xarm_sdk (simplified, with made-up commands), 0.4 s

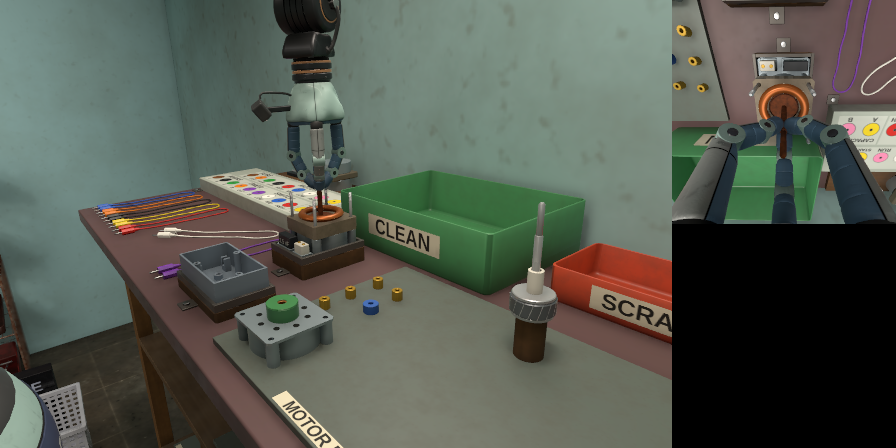R 495 179 134, 0 -1 -100, 51 86 -2, 2, tips 0 -9 146, 7 5 145, -7 5 145. Base. Camera 93 -427 300, 55 77 -31, 80 -59 -5
arm.set_servo_cartesian([495.2, 179.0, 134.3, -179.1, 0.2, 149.0])
arm.set_gripper_position(9)
arm.move_thumb(0.0, -9.3, 145.7)
arm.move_index(7.2, 4.8, 145.3)
arm.move_middle(-7.0, 4.6, 145.5)
base.move(0.0, 0.0, 0.0)

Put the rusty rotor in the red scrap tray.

arm.set_servo_cartesian([495.1, 179.0, 134.9, -179.1, 0.2, 149.0])
arm.set_gripper_position(135)
arm.move_thumb(0.0, 13.5, 130.5)
arm.move_index(-19.7, -11.1, 122.2)
arm.move_middle(20.0, -11.4, 122.5)
